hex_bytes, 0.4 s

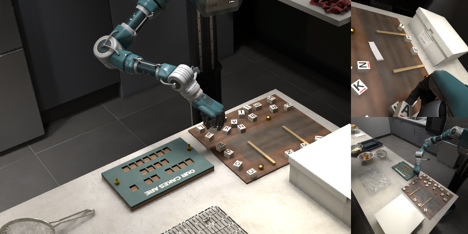R 53 1171 1618, 0 100 0, 93 0 -35, 12, tips 16 28 124, 16 66 125, 6 45 63, -10 42 57, -22 42 51. Base. Camera 1268, -4 57 82, 100 7 0

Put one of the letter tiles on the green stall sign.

3AF63880E7EC80DCB9FFF8008008008008008008008008007FC8107F6800800800800800800
